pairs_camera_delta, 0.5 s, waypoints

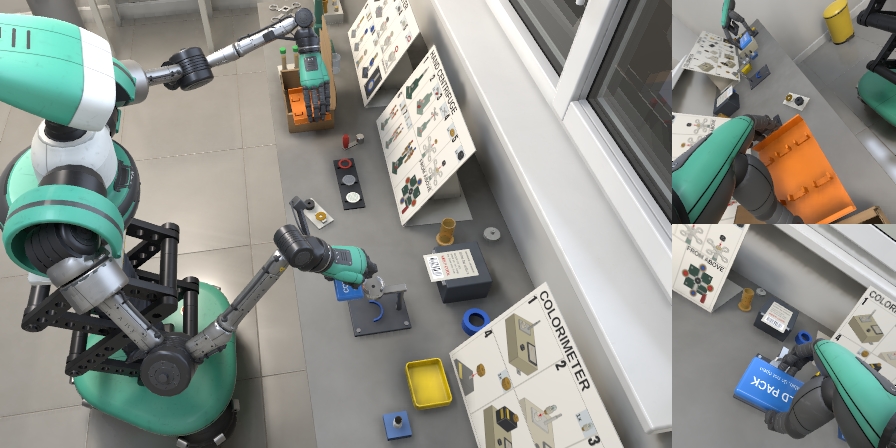R 22 107 1180, -2 48 88, 99 -12 9, 51, tips 15 14 124, 23 80 125, 6 80 125, -10 43 56, -22 41 51. L -74 -334 1549, 2 62 78, -18 -77 61, 96, tips 17 28 114, 21 -113 120, 4 -112 123, -12 -112 119, -28 -104 103. Base. Camera 1933, -1 -62 -78

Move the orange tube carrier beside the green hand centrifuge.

R: position x=+0 y=-1 z=+0 rotation rx=-0.1 ry=+0.0 rz=+0.0 grip=-15 thumb thumb_x=+1 thumb_y=+17 thumb_z=-3 index index_x=+0 index_y=-9 index_z=-1 middle middle_x=+0 middle_y=-11 middle_z=-2 ring ring_x=+0 ring_y=+0 ring_z=+0 little little_x=+1 little_y=-1 little_z=+1 | L: position x=+0 y=-1 z=+1 rotation rx=-0.1 ry=+0.0 rz=+0.0 thumb thumb_x=-3 thumb_y=-3 thumb_z=+1 index index_x=+0 index_y=+12 index_z=+4 middle middle_x=+0 middle_y=+8 middle_z=+1 ring ring_x=+0 ring_y=+7 ring_z=+2 little little_x=+0 little_y=+0 little_z=-1 | base forward=-4 left=+116 turn_left=+0.1
